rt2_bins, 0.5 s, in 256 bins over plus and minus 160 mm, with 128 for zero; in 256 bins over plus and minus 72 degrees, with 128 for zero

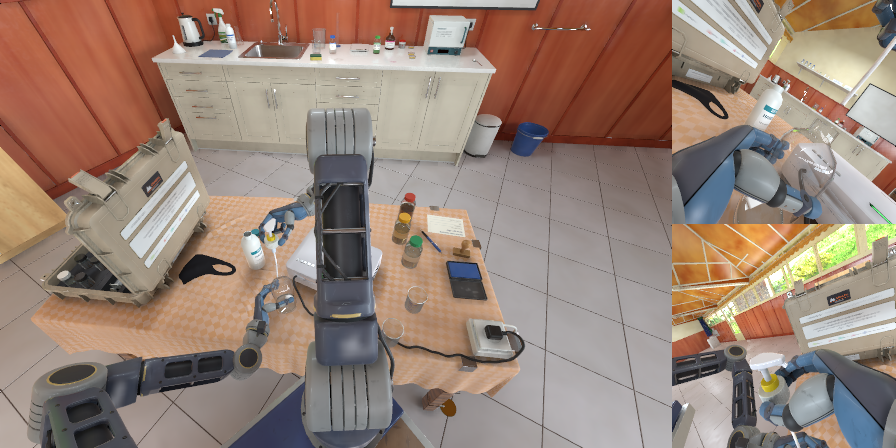R 566 -211 316, -56 76 -33, 81 59 0, 29, tips 13 18 104, 20 60 105, 6 60 104, -9 36 47. L 566 -199 83, 7 -99 -10, -100 -7 0, 65, tips 13 3 105, 19 -76 108, 4 -72 106, -10 -73 103. Camera 124 -51 830, 54 -44 -72, -63 -77 0

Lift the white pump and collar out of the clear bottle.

0 141 121 124 128 128 128 209 127 123 130 128 130 129 127 129 129 128 128 128 128 128 129 128 128 128 56 128 173 136 129 112 128 128 116 130 128 122 128
